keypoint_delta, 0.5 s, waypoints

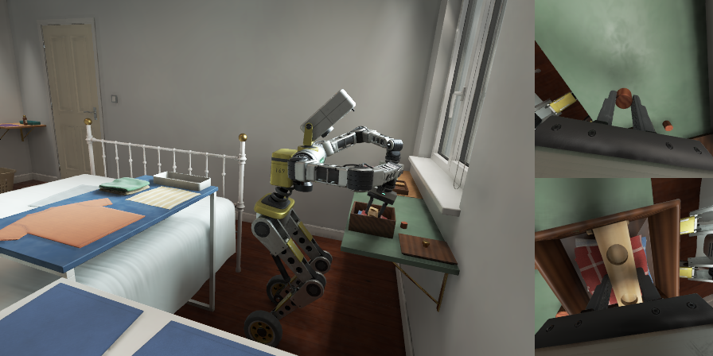R 494 461 1227, -22 97 9, -91 -24 35, 43. L 646 395 1470, 0 100 0, 57 0 -82, 27. Base. Camera 1287, 1 26 97, 100 -6 0

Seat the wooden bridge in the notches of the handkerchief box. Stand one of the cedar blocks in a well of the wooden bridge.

R501501499494497504517506494 L500500500495500507505500493
